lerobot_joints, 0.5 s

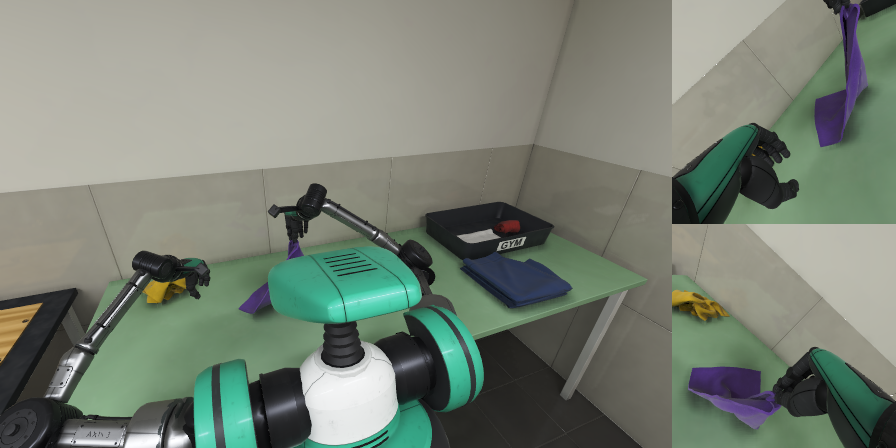R joints 109 23 -56 96 54 -100 51, 584 -29 297, 17 2 -99, 98 13 17, 0, tips 14 40 125, 22 50 125, 5 51 125, -13 47 122, -27 49 110. L joints 88 75 -50 114 85 -68 13, 555 259 195, 16 -7 -98, -89 42 -17, 33, tips 15 -23 124, 21 -71 126, 4 -71 125, -13 -71 121, -27 -73 109. Torso joints 143. Base. Camera -267 153 774, 84 -32 -45, -35 -94 1
{"right_j1.pos": 108.8, "right_j2.pos": 23.3, "right_j3.pos": -56.1, "right_j4.pos": 96.3, "right_j5.pos": 54.5, "right_j6.pos": -100.3, "right_j7.pos": 51.4, "right_grip.pos": 0, "right_thumb_x.pos": 13.6, "right_thumb_y.pos": 40.1, "right_thumb_z.pos": 124.9, "right_index_x.pos": 22.2, "right_index_y.pos": 49.5, "right_index_z.pos": 125.5, "right_middle_x.pos": 4.6, "right_middle_y.pos": 50.8, "right_middle_z.pos": 125.1, "right_ring_x.pos": -12.6, "right_ring_y.pos": 46.9, "right_ring_z.pos": 121.9, "right_little_x.pos": -27.0, "right_little_y.pos": 48.8, "right_little_z.pos": 109.6, "left_j1.pos": 88.3, "left_j2.pos": 74.6, "left_j3.pos": -50.2, "left_j4.pos": 114.0, "left_j5.pos": 84.6, "left_j6.pos": -67.5, "left_j7.pos": 13.4, "left_grip.pos": 34, "left_thumb_x.pos": 15.2, "left_thumb_y.pos": -22.8, "left_thumb_z.pos": 124.4, "left_index_x.pos": 21.0, "left_index_y.pos": -70.6, "left_index_z.pos": 125.8, "left_middle_x.pos": 3.9, "left_middle_y.pos": -70.8, "left_middle_z.pos": 125.1, "left_ring_x.pos": -12.6, "left_ring_y.pos": -70.8, "left_ring_z.pos": 121.3, "left_little_x.pos": -27.4, "left_little_y.pos": -72.7, "left_little_z.pos": 109.3, "t1.pos": 142.8, "forward.pos": 0.0, "left.pos": 0.0, "turn_left.pos": 0.0}

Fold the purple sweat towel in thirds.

{"right_j1.pos": 102.5, "right_j2.pos": 30.1, "right_j3.pos": -54.4, "right_j4.pos": 107.0, "right_j5.pos": 58.1, "right_j6.pos": -96.6, "right_j7.pos": 49.0, "right_grip.pos": 0, "right_thumb_x.pos": 19.6, "right_thumb_y.pos": 77.7, "right_thumb_z.pos": 104.5, "right_index_x.pos": 18.1, "right_index_y.pos": 27.8, "right_index_z.pos": 115.1, "right_middle_x.pos": 5.0, "right_middle_y.pos": 41.4, "right_middle_z.pos": 120.0, "right_ring_x.pos": -12.7, "right_ring_y.pos": 47.1, "right_ring_z.pos": 121.9, "right_little_x.pos": -27.0, "right_little_y.pos": 48.8, "right_little_z.pos": 109.6, "left_j1.pos": 88.3, "left_j2.pos": 74.6, "left_j3.pos": -50.2, "left_j4.pos": 114.0, "left_j5.pos": 84.5, "left_j6.pos": -67.5, "left_j7.pos": 13.5, "left_grip.pos": 34, "left_thumb_x.pos": 15.1, "left_thumb_y.pos": -22.5, "left_thumb_z.pos": 124.2, "left_index_x.pos": 21.0, "left_index_y.pos": -71.2, "left_index_z.pos": 125.2, "left_middle_x.pos": 3.7, "left_middle_y.pos": -71.1, "left_middle_z.pos": 125.2, "left_ring_x.pos": -12.5, "left_ring_y.pos": -70.8, "left_ring_z.pos": 121.2, "left_little_x.pos": -27.4, "left_little_y.pos": -72.5, "left_little_z.pos": 109.3, "t1.pos": 143.0, "forward.pos": 0.1, "left.pos": 0.2, "turn_left.pos": 0.0}
